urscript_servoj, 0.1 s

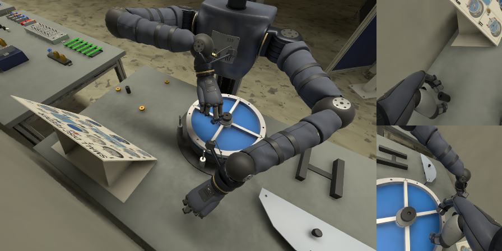R joints 104 16 -90 114 74 -65 57, 420 101 177, 0 0 -100, 67 74 0, 51, tips 15 14 124, 24 80 125, 7 80 125, -10 40 66, -22 39 59. L joints 87 40 -97 76 84 -44 9, 679 192 43, 0 0 -100, -87 49 -1, 32, tips 15 -24 125, 24 -70 126, 6 -70 125, -10 -40 66, -22 -39 60. Torso joints 601. Base. Camera 815 230 641, -52 -30 -80, -51 86 1
servoj([1.8174, 0.2796, -1.5772, 1.9896, 1.2846, -1.1379, 1.0003]) # right
rq_move(119) # right
set_thumb([0.015, 0.014, 0.124]) # right
set_index([0.024, 0.080, 0.125]) # right
set_middle([0.007, 0.080, 0.125]) # right
set_ring([-0.010, 0.040, 0.066]) # right
set_little([-0.022, 0.039, 0.059]) # right
servoj([1.5190, 0.6979, -1.6868, 1.3258, 1.4687, -0.7709, 0.1653]) # left
rq_move(171) # left
set_thumb([0.015, -0.024, 0.125]) # left
set_index([0.024, -0.070, 0.126]) # left
set_middle([0.006, -0.070, 0.125]) # left
set_ring([-0.010, -0.040, 0.066]) # left
set_little([-0.022, -0.039, 0.060]) # left
set_torso([0.601])
set_base([0.000, 0.000, 0.0000])

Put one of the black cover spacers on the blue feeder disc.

set_index([0.024, 0.081, 0.125]) # right
set_middle([0.007, 0.080, 0.126]) # right
set_ring([-0.010, 0.040, 0.065]) # right
set_little([-0.021, 0.039, 0.059]) # right
servoj([1.5116, 0.6963, -1.6837, 1.3186, 1.4767, -0.7674, 0.1461]) # left
rq_move(223) # left
set_thumb([0.015, -0.033, 0.124]) # left
set_index([0.024, -0.062, 0.126]) # left
set_middle([0.006, -0.062, 0.125]) # left
set_base([0.000, 0.000, 0.0004])
